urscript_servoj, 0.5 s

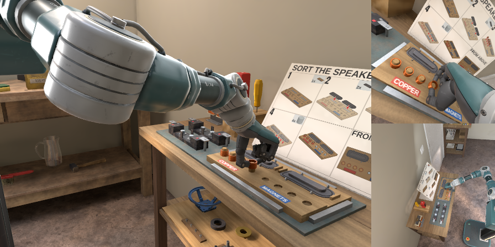R joints 26 72 -46 107 44 -48 42, 509 -330 35, 0 0 -100, 100 0 0, 10, tips 17 29 107, 18 63 108, 6 45 63, -10 43 56, -22 42 51. Torso joints 727. Base. Camera 58 -802 334, 46 84 -28, 88 -48 0
servoj([0.4584, 1.2544, -0.8030, 1.8743, 0.7634, -0.8324, 0.7400])
rq_move(229)
set_thumb([0.017, 0.029, 0.107])
set_index([0.018, 0.063, 0.108])
set_middle([0.006, 0.045, 0.063])
set_ring([-0.010, 0.043, 0.056])
set_little([-0.022, 0.042, 0.051])
set_torso([0.727])
set_base([0.000, 0.000, 0.0000])

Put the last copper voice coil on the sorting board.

servoj([0.4451, 1.2405, -0.8077, 1.8569, 0.7436, -0.8161, 0.7441])
rq_move(255)
set_thumb([0.018, 0.035, 0.104])
set_index([0.020, 0.054, 0.104])
set_base([0.000, 0.000, -0.0002])
